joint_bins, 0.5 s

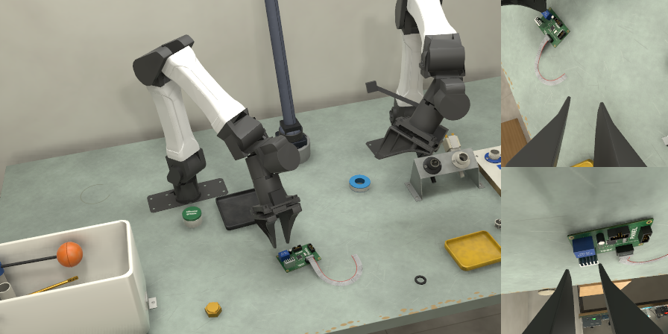R joints 34 -8 134 19 106 22, 344 -148 48, 61 8 -79, -12 99 0, 28. L joints 17 -2 101 66 61 62, 309 101 189, 8 -53 -84, -63 63 -46, 28. Camera 1252 -405 984, -77 18 -61, 28 96 -8

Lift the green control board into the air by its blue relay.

124 147 136 98 126 125 94 128 128 128 128 128 128 94
